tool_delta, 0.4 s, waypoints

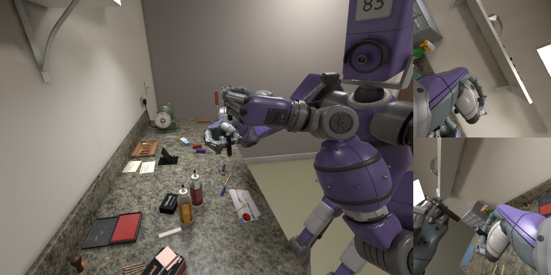R 50 210 414, 37 9 -92, -93 2 -37, 0, tips 17 35 105, 19 56 107, 7 45 63, -10 44 56. L 40 77 421, -67 -21 71, 72 5 69, 0, tips 19 -36 106, 20 -53 107, 6 -45 63, -11 -44 56. Camera 503, -2 41 91, 100 4 0

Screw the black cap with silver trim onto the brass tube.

R509500504500503498499t502506498i502492495m500501499r500500499 L499500500500500500500t501493497i501508495m500500499r500500499
